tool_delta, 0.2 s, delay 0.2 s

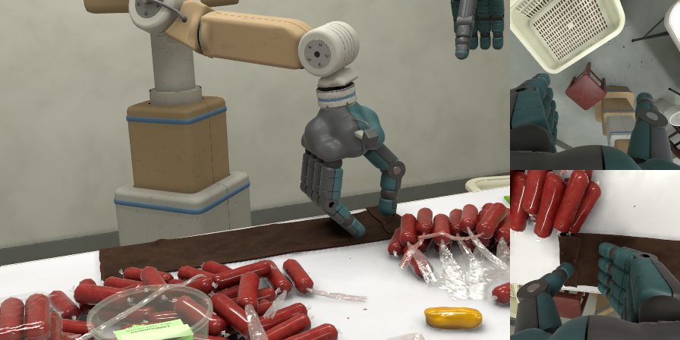R 142 366 1052, 14 99 4, -95 15 -27, 47, tips 0 -55 181, 43 17 184, 14 17 184, -14 18 184, -43 17 184. L 479 163 1567, 0 100 0, -47 0 -88, 156, tips 0 97 180, 43 -93 183, 14 -93 183, -14 -93 183, -43 -93 183. Camera 1157, -1 27 96, 100 5 0

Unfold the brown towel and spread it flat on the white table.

R500501505495499500502t500500500i500501500m500501500r500501500l500502500 L500500500500500500500
